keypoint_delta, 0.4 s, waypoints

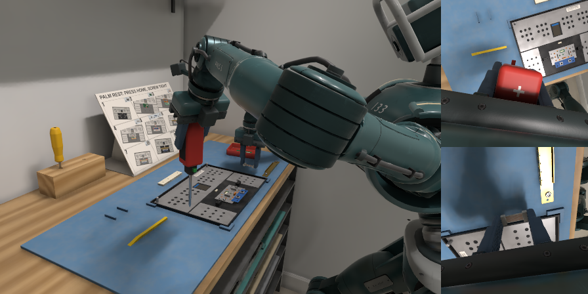R 123 410 1017, 0 100 0, 90 0 -43, 40. L -58 217 651, -24 90 35, 82 0 57, 42. Base. Camera 458, 2 33 94, 100 -5 0

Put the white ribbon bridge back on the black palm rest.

R427478378509501497492501505 L500499500492500494508500505 B500500500
